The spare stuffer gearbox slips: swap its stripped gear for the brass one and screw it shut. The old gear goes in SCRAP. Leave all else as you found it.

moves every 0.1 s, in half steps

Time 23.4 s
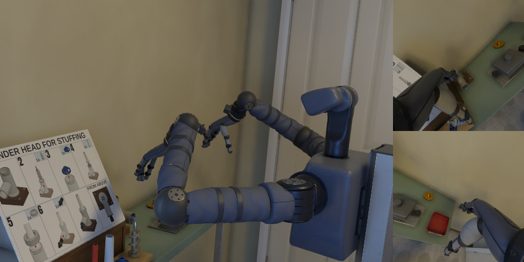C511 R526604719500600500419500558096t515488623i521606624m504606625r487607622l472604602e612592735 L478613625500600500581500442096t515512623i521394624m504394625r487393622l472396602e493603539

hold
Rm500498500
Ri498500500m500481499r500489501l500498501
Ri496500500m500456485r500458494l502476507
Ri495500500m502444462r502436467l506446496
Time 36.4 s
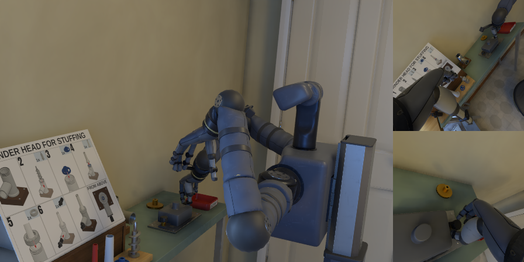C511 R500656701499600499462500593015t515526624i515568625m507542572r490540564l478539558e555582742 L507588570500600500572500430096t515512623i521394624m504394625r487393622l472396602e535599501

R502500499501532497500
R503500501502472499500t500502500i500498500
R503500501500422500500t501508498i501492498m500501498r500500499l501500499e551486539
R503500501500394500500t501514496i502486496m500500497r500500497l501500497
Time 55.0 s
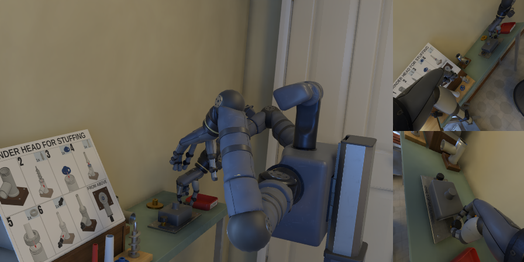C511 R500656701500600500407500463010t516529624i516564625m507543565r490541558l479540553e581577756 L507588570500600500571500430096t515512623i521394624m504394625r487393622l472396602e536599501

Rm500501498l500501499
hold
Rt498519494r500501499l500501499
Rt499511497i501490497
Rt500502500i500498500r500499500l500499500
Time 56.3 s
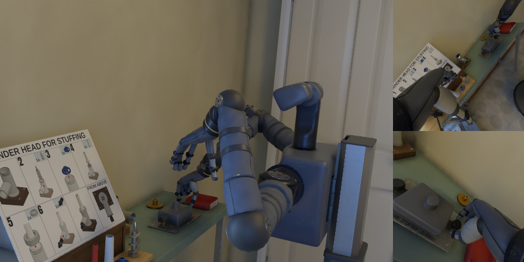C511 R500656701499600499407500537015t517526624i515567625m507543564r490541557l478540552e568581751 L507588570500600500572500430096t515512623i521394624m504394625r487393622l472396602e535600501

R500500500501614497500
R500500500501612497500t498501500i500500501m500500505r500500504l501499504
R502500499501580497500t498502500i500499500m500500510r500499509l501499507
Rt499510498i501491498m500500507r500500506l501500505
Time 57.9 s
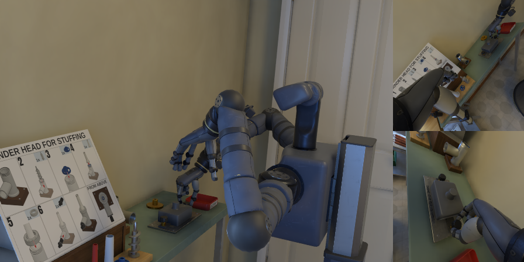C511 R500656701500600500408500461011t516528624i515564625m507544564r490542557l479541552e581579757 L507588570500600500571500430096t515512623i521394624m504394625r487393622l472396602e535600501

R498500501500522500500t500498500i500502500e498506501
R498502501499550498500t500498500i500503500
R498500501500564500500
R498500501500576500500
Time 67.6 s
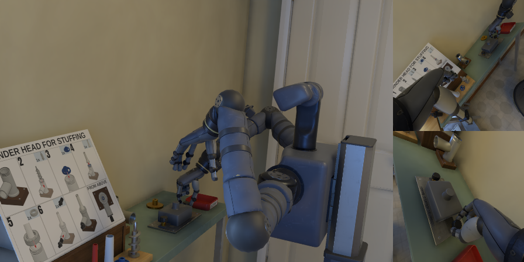C511 R500656700500600500405500470009t517530624i515564625m506543564r490541557l478541552e581577756 L507588570500600500572500430096t515512623i521394624m504394625r487393622l472396602e535600501

Rt500501500i500499500m500500501r500500501l500499501
R497500503500506500500t500499500i500501500m500500502
R498500501500538500500t500498500i501503500e498520507
R498500501500560500500i500502500
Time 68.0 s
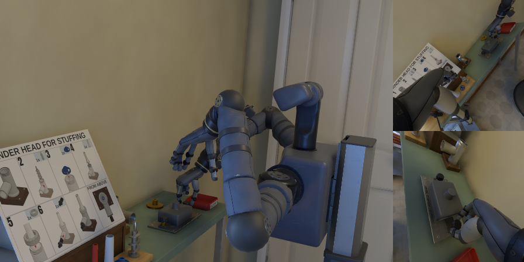C511 R500656701500600500406500466012t518528624i515566625m506543565r490541558l478540553e581579757 L507588570500600500571500430096t515512623i521394624m504394625r487393622l472396602e535600501

R499500503500570500500
R500500500500582500500
R499500498500596500500i500499500
R497500497500606500500
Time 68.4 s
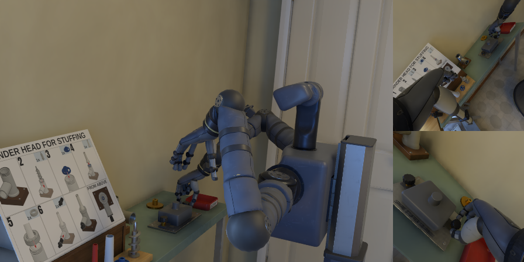C511 R500656701500600499405500531014t517526624i515567625m506543565r490541558l478540553e573581753 L507588570500600500571500430096t515512623i521394624m504394625r487393622l472396602e535600501

R499500498500610500500
R500500500502612499500
R502502499501610497500t498502500m500500508r500499507l501499506e417502433
R501500497501576497500t498503500i500498500m500500509r500499508
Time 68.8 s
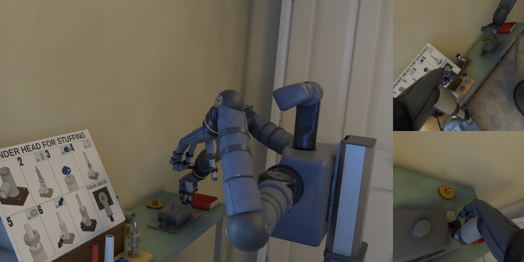C511 R500656701499600499457500590014t517526624i515567625m507543567r490541559l478540554e555581741 L507588570500600500572500430096t515512623i521394624m504394625r487393622l472396602e535600501

R501500497501528497500t499510498i501491498m500501505r500500505l501500504
R502500499501468497500t501517495i502484495m500501498r500501498l500501498
R503500501500416500500t500511497i501489497m500500497r500500497l501500497
R503500501500392500500i501489497m500500497r500500497l501500498
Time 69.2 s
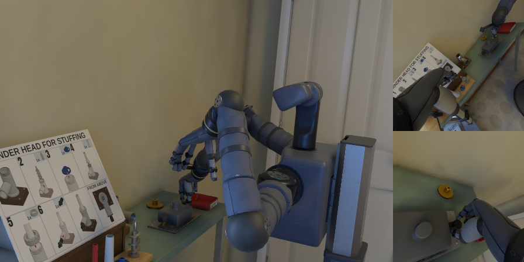C511 R500656701500600500443500582010t516529624i515565625m507544570r490541562l479540556e557580743 L507588570500600500571500430096t515512623i521394624m504394625r487393622l472396602e535600501

R503500501500388500500t500512497i502487497m500500497r500500497l500501498
R501500502500390500500t500515496i503486496m500500497l500500498e592504557
R501500502500392500500t500517495i503484495m500500497r500500497l500500498
R501500502500404500500t500519494i503483494m500500497r499501497l500501498e567494530
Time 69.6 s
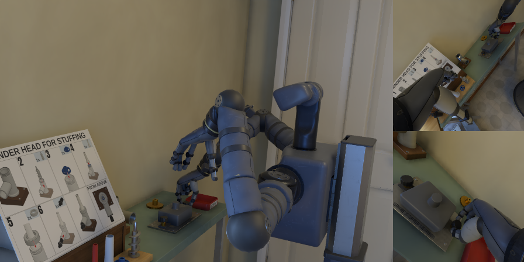C511 R500656701500600500403500525010t517529624i516564625m507544567r491541560l479540554e575581755 L507588570500600500571500430096t515512623i521394624m504394625r487393622l472396602e535600501

R501502502498420501500i502483494m500500497l500501498
R501500502498432501500m500500497e528488507
R499500503498442501500m500501498r500501498l500501498
R497500503499464503500
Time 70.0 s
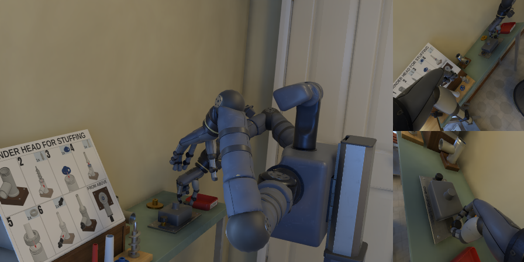C511 R500656700500600500407500464010t517529624i516564625m507544563r490542557l478541552e581579757 L507588570500600500572500430096t515512623i521394624m504394625r487393622l472396602e535600501

hold
hold
Rt499518494i502484495r500501500
Rt499509498i501492498
R496500501499508498500t500499500i500501500r500499500
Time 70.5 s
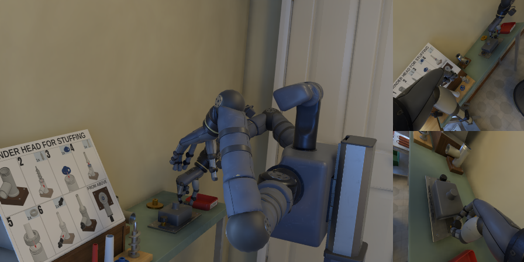C511 R500655701499600500409499459011t517529624i516564625m507545563r490543556l478542551e582580757 L507588570500600500571500430096t515512623i521394624m504394625r487393622l472396602e535600501

R499502503499530498500t500498500i500502500r500499500e496502500
R499502503500554500500t500498500i500502500
R498500501500568500500
R497498499500580500500
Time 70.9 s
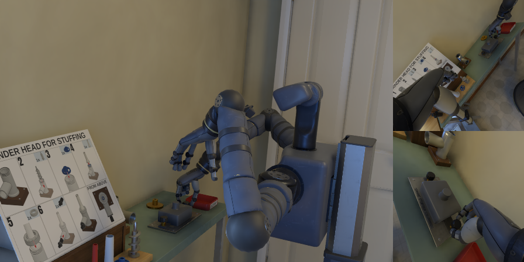C511 R500656701500600500400500491015t517526624i516567625m507545563r490542556l478542551e579580756 L507588570500600500571500430096t515512623i521394624m504394625r487393622l472396602e535600501

R500500500500594500500
R499500498500604500500
R499500498500610500500e410486444
R499500498500612500500
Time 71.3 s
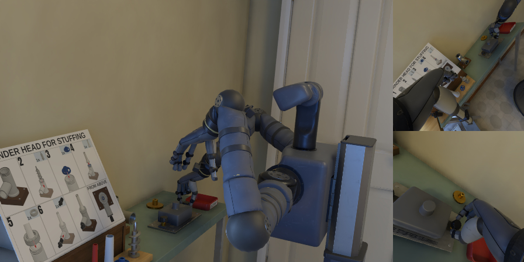C511 R500656701499600499421500561015t517526624i516567625m507545563r490542556l478542551e564579748 L507588570500600500572500430096t515512623i521394624m504394625r487393622l472396602e535600501

R500500500501614497500
R502500499501588497500t498504500i499497500m499499511r500499510l501497509
R501500497501542497500
R502500499501486497500i500499500r500499508
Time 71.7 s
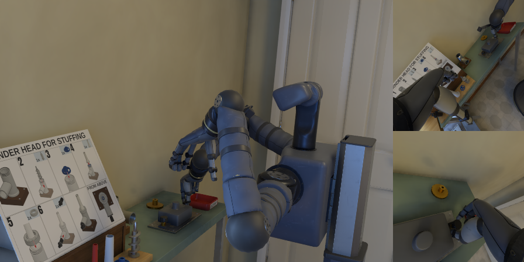C511 R499655701499600500469500595012t515528625i515566625m506543571r490540563l479539557e552580739 L507588570500600500571500430096t515512623i521394624m504394625r487393622l472396602e535600501

R503502501499430498500t500508498i501493498m500500501r500500501l500500501
R503502501500398500500t501511497i502489497m500500497r500500497l501500497e573490558
R503500503500388500500t500513496i502488496
R503500501500388500500t500514495i502487496m500500497r500500497
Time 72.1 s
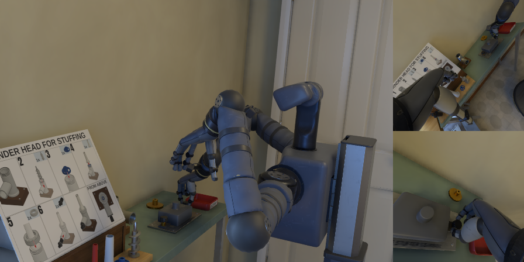C511 R500656700500600500419500558010t517529624i516565625m506543571r490540563l479539557e565579748 L507588570500600500572500430096t515512623i521394624m504394625r487393622l472396602e535600501

R501500502501392502500t499516495i502485496m500500497r500500497l500500497e588510552
R501500502499400503500t499518494i502484495m500500497e573496535
R501500502498416501500m500500497r500500497
R499500503498430501500m500500497r500501497l500501498
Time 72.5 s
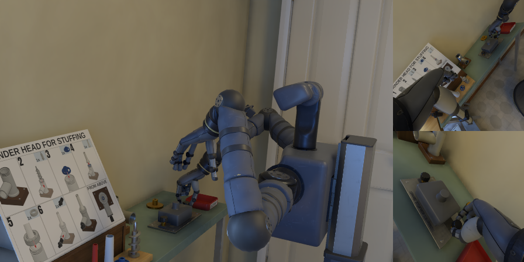C511 R500656700500600500400500497010t517530624i516564625m506543568r490540560l479539554e579579756 L507588570500600500571500430096t515512623i521394624m504394625r487393622l472396602e536599501

R499500503498436501500t500516495i502485495r500500498e518490504
R497498503499456503500t500507498i501493498m500500499r499500500l501500500
Rt500499500i500501500m500500502r500500502l500499501
R497500503500518500500t499499500i500502500r500500502e501506502
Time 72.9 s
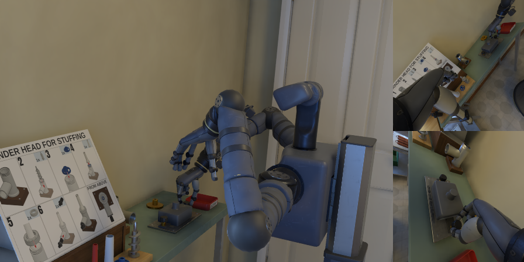C511 R500656700500600500408500460011t517529624i516564625m506543565r490540559l479539553e581578757 L507588570500600500571500430096t515512623i521394624m504394625r487393622l472396602e536599501

R499500503499548498500t499499500i500502500
R498500501500562500500i500501500
R498500501500572500500
R500500500500586500500
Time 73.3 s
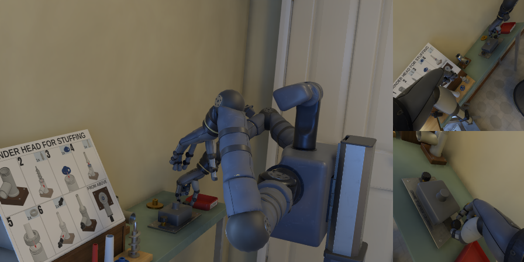C511 R500656701500600500400500501014t516527624i516567625m506543567r490540560l479539554e578579755 L507588570500600500572500430096t515512623i521394624m504394625r487393622l472396602e535600501

R499500498500600500500
R497500499500608500500i500499500e411488446
R497500499500612500500
R499500498502614499500
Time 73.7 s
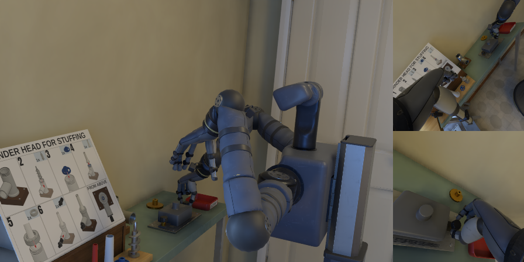C511 R500655701499600499429500570015t516526624i516567625m506543567r490540560l479539554e562578746 L507588570500600500571500430096t515512623i521394624m504394625r487393622l472396602e535599501

R501500497501602497500t499500500i499497501m500500507r500500506l500500506
R502500499501560497500
R502502499501510497500t499504499i500497499
R502502499499452498500t501512497i502490496m500501499r500500499l500501500e527488522
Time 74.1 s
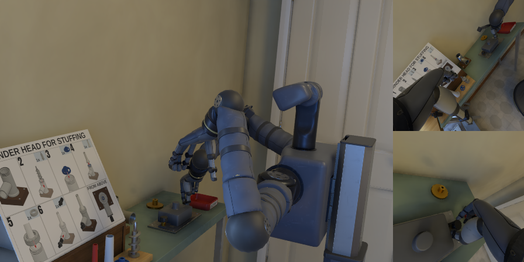C511 R499655701499600500466500594013t515526624i515566626m506543574r490540566l478538559e552579739 L507588570500600500571500430096t515512623i521394624m504394625r487393622l472396602e535600501

R503500501499408498500t501515496i502488495m500500497r500500497l501501497
R503498501500390500500i502487496
R503498501501386502500t500516496i502486496m500500497r500500497l501501497
R503498501501390502500t500517495i502484495m500500497r500500497l501500498e591508555
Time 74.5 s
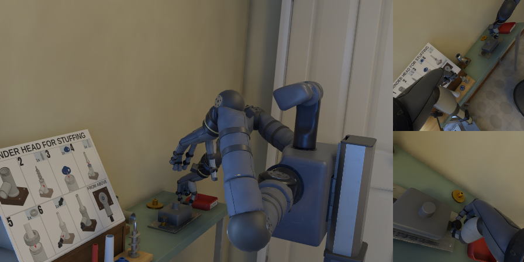C511 R500656701500600500412500547011t516528624i516564625m506543571r491540562l479540556e567579750 L507588570500600500571500430096t515512623i521394624m504394625r487393622l472396602e536599501

R503500501500396500500t500519495m500500497l500500498
R501500502498410501500i503483494m500500497r500500497l500500498e558490523
R499500503498428501500m500500497l500500498
R499500503498436501500
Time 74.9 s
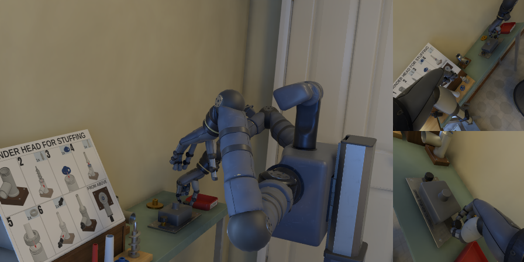C511 R500656700500600500401500483010t516529624i516564625m506544567r491540559l479540554e579577756 L507588570500600500571500430096t515512623i521394624m504394625r487393622l472396602e536599501

R499498503498446501500m500500497r499501498l500501498
R496494501499468503500
R496492501
Rm500501498r500501499l500501499e503508503
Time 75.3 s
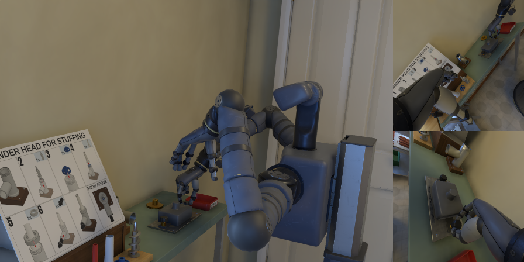C511 R500655701500600500409500459010t515529624i516564625m506544564r490541557l479541552e581577756 L507588570500600500571500430096t515512623i521394624m504394625r487393622l472396602e536599501

hold
hold
Rt502518494r500501499
R500496500
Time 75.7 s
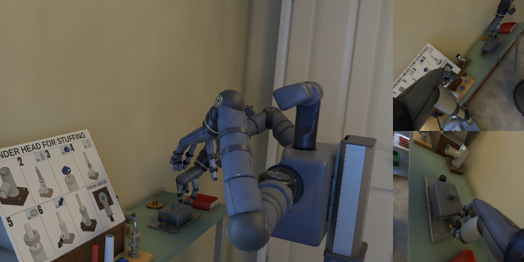C511 R500655701500600500409500459011t515529624i516564625m506545562r490542556l478542551e582578756 L507588570500600500572500430096t515512623i521394624m504394625r487393622l472396602e535600501

R500490500
R498482501500504500500
R498472501500516500500
R495466504500528500500
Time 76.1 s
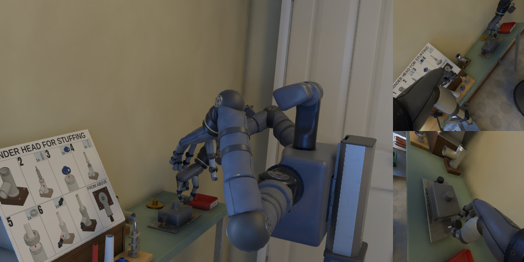C511 R500651701500600500407500463010t515529624i516564625m506545562r490542556l478542551e583576756 L507588570500600500571500430096t515512623i521394624m504394625r487393622l472396602e535599501

R487466518500532500500
R479474534500532500500t503518494i502484495r500501500
R470492550500532500500
R465508556500532500500e493514503
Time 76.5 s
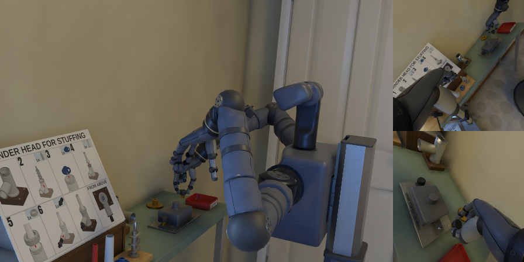C511 R496646707499600500401499486010t516530624i517565625m506545562r490543556l478542551e583574756 L507588570500600500572500430096t515512623i521394624m504394625r487393622l472396602e535600501

R468520552500532500500e486524503
R473526547500534500500e484522502
R477528536500534500500
R482530526500532500500
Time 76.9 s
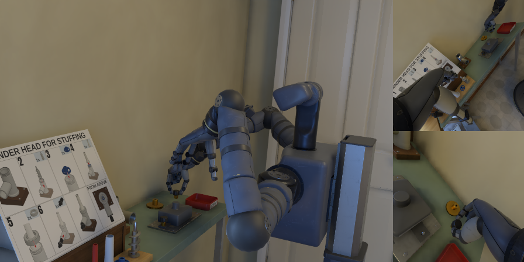C511 R489651718500600499401500511010t516530624i517565625m506545562r490543556l478542551e580578756 L507588570500600500572500430096t515512623i521394624m504394625r487393622l472396602e535600501

R487532518502532499500
R492532514502532499500
R497528508501532502500
R499522503501528502500
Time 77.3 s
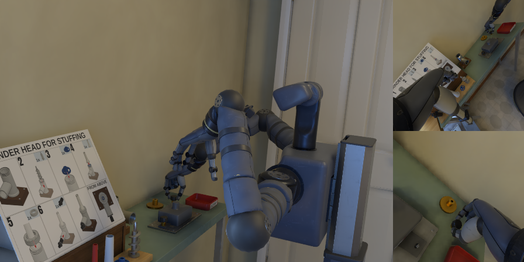C511 R487658721500600499406500534010t516530624i517565625m506545562r490543556l478542551e575581755 L507588570500600500571500430096t515512623i521394624m504394625r487393622l472396602e535600501

R500516500500516500500
R499512498
hold
hold
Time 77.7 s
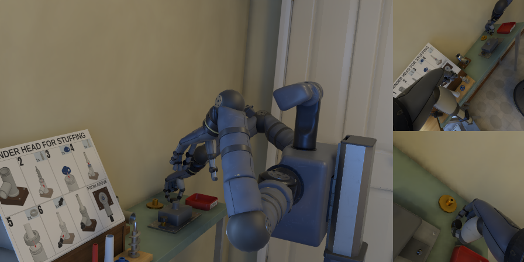C511 R487660720499600499409500541010t516530624i517565625m506545562r490543556l478542551e573582754 L507588570500600500571500430096t515512623i521394624m504394625r487393622l472396602e535600501

hold
Rt502511497i500489497
R503500501t501503499i500497499
Rt500499500i500501500
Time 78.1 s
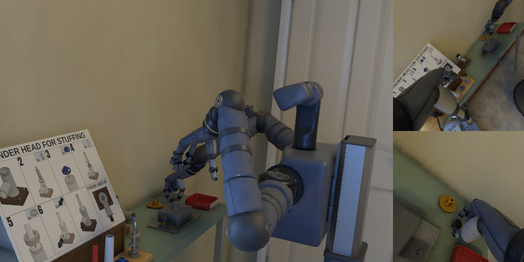C511 R487660720499600499409500541011t516530624i516565625m506545562r490543556l478542551e573582754 L507588570500600500571500430096t515512623i521394624m504394625r487393622l472396602e535600501

R501496502t500498500i501502500
R500482500t500497500i501503500
R499466496500502500500t500494500i501505500m500500501r500500501l500500501
R500456483500514500500i499504500m500499506r500497503l500499501
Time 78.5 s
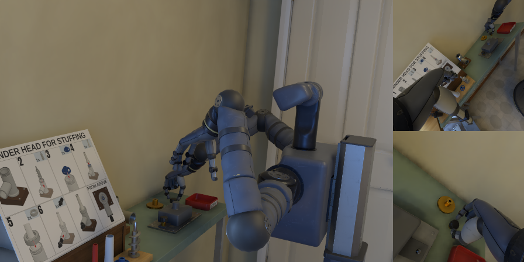C511 R487656721499600499409500542016t516526624i517569625m506545562r490543556l478542551e573580754 L507588570500600500572500430096t515512623i521394624m504394625r487393622l472396602e535600501

R497452465500526500500t499496500m500500507r500498506l501498505e472462472
R494454438500530500500i498501500m500500507r500500504l500499503
R492460417502532499500m500500506r500500503l500499503
R490468405501532497500m500499505r500500502l500500502
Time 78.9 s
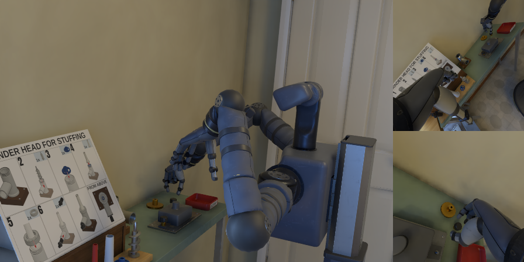C511 R486647708499600500420500560021t515522624i515572625m506544571r490542561l478540555e564573746 L507588570500600500572500430096t515512623i521394624m504394625r487393622l472396602e535600501

R490472401499532498500m500500502
R492480398500532500500m500500501r500500502l500500502
R491486397500532500500m500500501r500500502
R490494395500532500500l500500502e430490400
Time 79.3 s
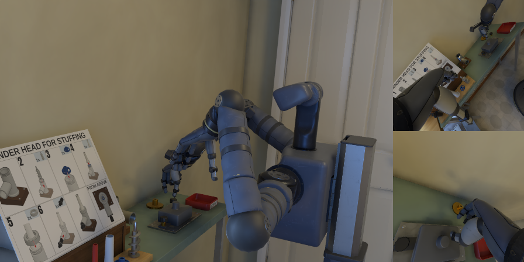C511 R484642687499600500436500577021t515522624i515572625m507544574r490541564l478540557e548569728 L507588570500600500572500430096t515512623i521394624m504394625r487393622l472396602e535600501

R489502397500532500500r500500502e437496395
R489510404500532500500e443510400
R494520415499532498500r500499501e449534415
R496524438500532500500l501499501e456554440
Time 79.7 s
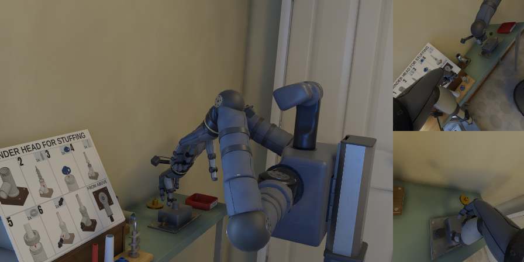C511 R482643668499600500454500589021t515522624i515572625m507543574r490541566l478540559e536571707 L507588570500600500572500430096t515512623i521394624m504394625r487393622l472396602e535599501

R498524460500530500500e467554459
R497516482500518500500e483532478
Re493514494
hold
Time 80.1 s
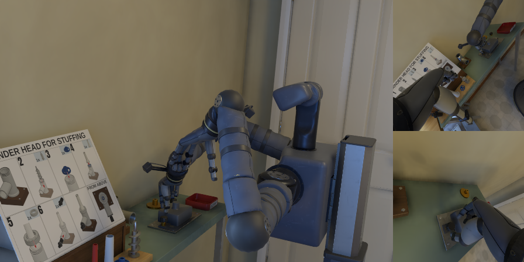C511 R482648661500600500470500595021t515522624i515572625m507543574r490540566l479539560e531579702 L507588570500600500571500430096t515512623i521394624m504394625r487393622l472396602e535600501

hold
R501512502
R501524502e494526507
R500532500497500499500e491542510
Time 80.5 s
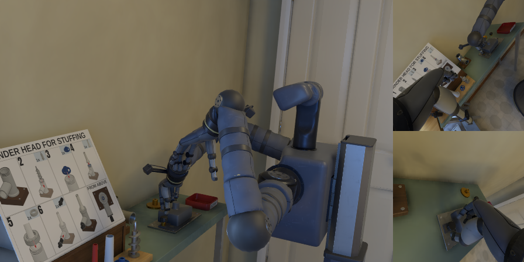C511 R482650661500600500470500595021t515522624i515572625m507543574r490540566l479539560e531581702 L507588570500600500571500430096t515512623i521394624m504394625r487393622l472396602e536599501

R500534500t500503500i500497500e491548510
R501530502t500504500i500496500e495540508
R501522502i500496500e495532504
Rt500503500i500496500
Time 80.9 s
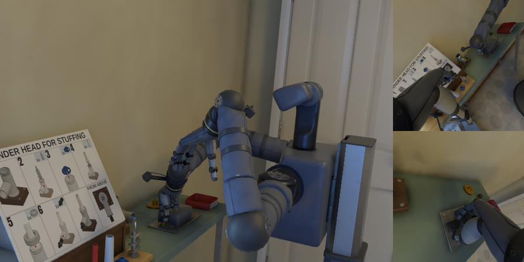C511 R482656661500600499470501595017t515525624i515569625m507543574r490540566l479539560e529590704 L507588570500600500572500430096t515512623i521394624m504394625r487393622l472396602e535600501

Rt500503500i500496500
R502500499i500496500
Rt500503500i499500500
Rt500499500i500499499
Rt500506499i501491498m500500499r500500499l500500499
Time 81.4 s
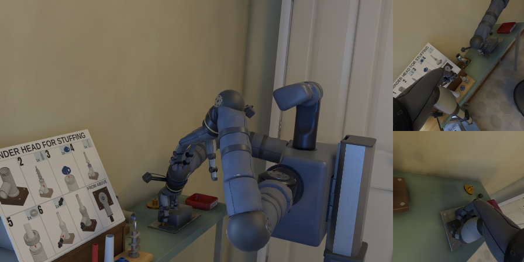C511 R482656661500600499470501595013t515528624i515567626m507543574r490540566l479539560e529590704 L507588570500600500571500430096t515512623i521394624m504394625r487393622l472396602e536599501

Rt501513496i503484495m500500497r500500497l500500497
Rt501518495i503480494l501500497
R500500500500492500500m500500497r500500497e500508504
R500500500500454500500m500500497r500500497l501501497e510512537
R500500500500412500500i503481494m500500497
